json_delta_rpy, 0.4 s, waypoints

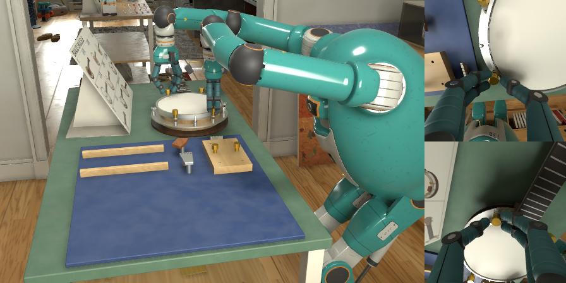R 598 -242 88, 0 1 -100, -88 -48 -1, 18, tips 0 -18 145, 12 17 147, -12 17 147. L 462 -56 88, 0 0 -100, -7 -100 0, 15, tips 0 17 145, 12 -14 146, -12 -16 146. Base. Camera 601 1279 568, -9 -91 -41, -99 10 0

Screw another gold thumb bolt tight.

{"right": {"position": {"x": -1.1, "y": 0.9, "z": -0.2}, "rotation": {"roll": -0.5, "pitch": -0.3, "yaw": 51.5}, "grip": 0.15, "thumb": {"thumb_x": 0.0, "thumb_y": -0.1, "thumb_z": 0.0}, "index": {"index_x": 0.0, "index_y": 0.1, "index_z": 0.0}, "middle": {"middle_x": 0.0, "middle_y": -0.6, "middle_z": -0.1}}, "left": {"position": {"x": 1.2, "y": 0.5, "z": -0.4}, "rotation": {"roll": 0.0, "pitch": -0.1, "yaw": 51.8}, "grip": 0.11, "thumb": {"thumb_x": 0.0, "thumb_y": -0.8, "thumb_z": -0.2}, "index": {"index_x": 0.0, "index_y": 1.0, "index_z": -0.3}, "middle": {"middle_x": 0.0, "middle_y": -0.1, "middle_z": -0.1}}}
